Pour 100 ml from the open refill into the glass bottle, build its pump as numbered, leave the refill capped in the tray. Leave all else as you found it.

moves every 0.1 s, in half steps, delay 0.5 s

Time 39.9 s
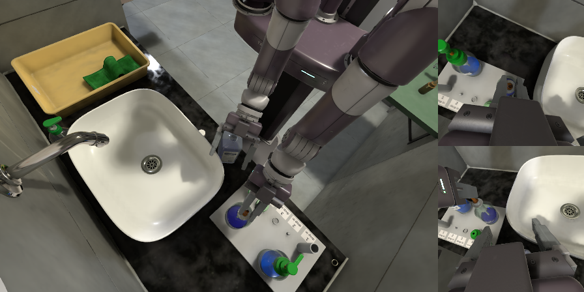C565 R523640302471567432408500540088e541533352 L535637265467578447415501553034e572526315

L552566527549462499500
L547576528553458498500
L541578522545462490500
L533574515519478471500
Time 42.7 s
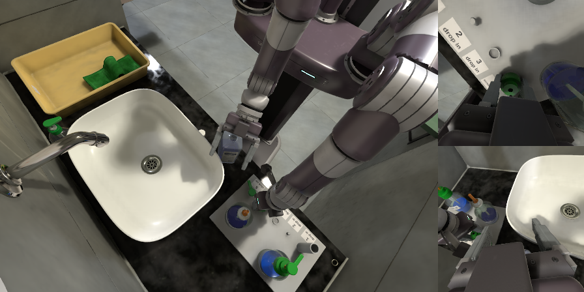C565 R523640302471567432408500540088e541533352 L558675275499600500400499490042e574553300

L485450496500420500500
L484460495500412500500
R502498503 L484460495500410500500
R512494503498500501500 L485460496500410500500
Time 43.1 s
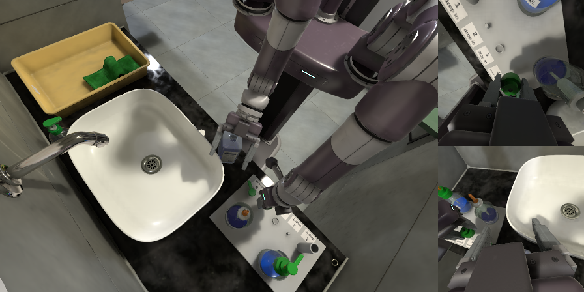C565 R523640303471567432408500540088e541533352 L558659275500600499402500479042e577539304

R526492501495502504500 L485462496500410500500
R549492492491502504500 L483462497500410500500
R568498481489504505500 L483462497500410500500
R571512458486504505500 L485460496500410500500
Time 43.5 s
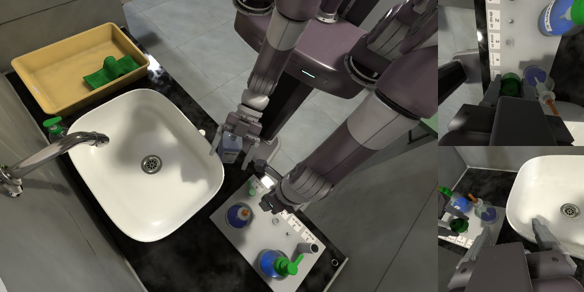C565 R523640303471567432408500540088e541533352 L554648274500600499431500428042e577533306

R564530439486504505503 L484462495500412500500
R545544426486504505500 L475472493500420500500
R525552425487504507500 L467480489500434500500
R503564433489502505500 L466494490500462500500
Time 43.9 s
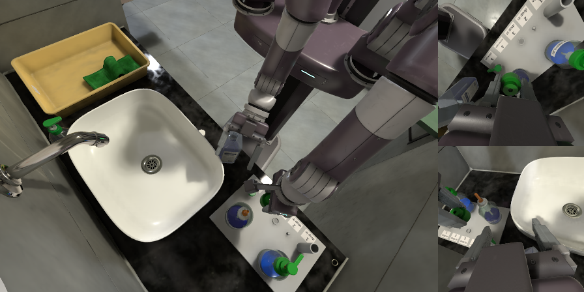C565 R531639301468563429409500541088e551535352 L551640273500600500491500400042e577528309

R488572442492502503500 L471502494
R478566449496500501500 L484504499
R475552452 L494500502
R475534459
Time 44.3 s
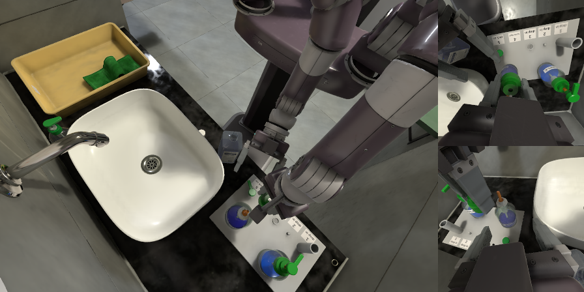C565 R542647287462554425411499545091e560551346 L546633272500600500551500414042e576527310

R479522468
R485512479
R491506487500500500494
R494500495
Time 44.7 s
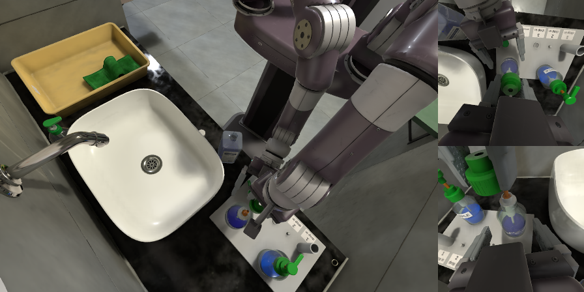C565 R540661274460550423411499546091e557569341 L541634270500600500560500420042e574529309

R497498500500500500494
hold
R500498503499498498494
hold
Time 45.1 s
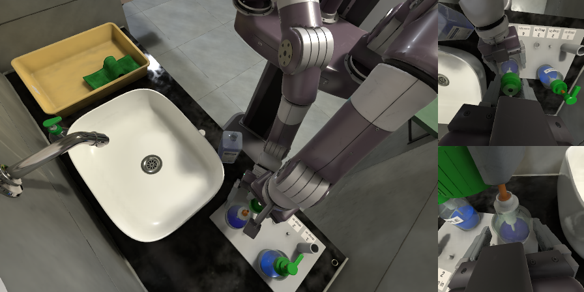C565 R536666267460550423411499546091e554575340 L541634270500600500560500420042e574529309

R500498503500500500495
hold
R500498503500500500494
hold
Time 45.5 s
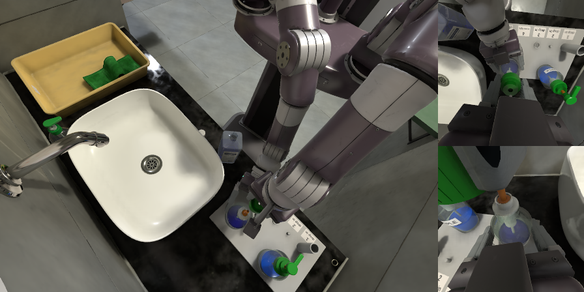C565 R536666266460550423411499546073e554575340 L541634270500600500560500420042e574529309

hold
L492500496
L483504487
L478514484
